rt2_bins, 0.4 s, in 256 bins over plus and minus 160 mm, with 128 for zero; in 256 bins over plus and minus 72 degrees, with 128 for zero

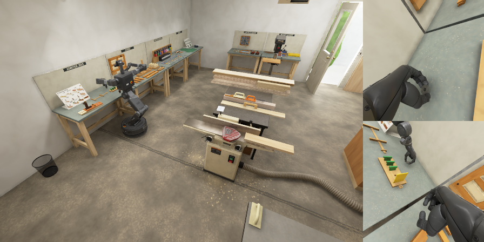R 341 -433 1065, 0 1 -100, 88 48 0, 6, tips 18 32 106, 18 62 108, 6 43 74, -10 40 66, -22 39 59. L 593 -76 883, 0 0 -100, -75 66 0, 19, tips 15 -28 124, 24 -61 125, 6 -64 125, -10 -42 56, -22 -42 51. Base. Camera -2078 2027 2289, 35 -72 -59, -90 -43 -1

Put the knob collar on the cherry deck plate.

0 128 128 128 128 128 128 239 128 128 128 128 128 128 128 128 128 128 128 128 128 128 128 88 190 135 128 128 113 244 128 126 128 128 129 128 128 129 128 128 128 128 128 128 128 128 128 128
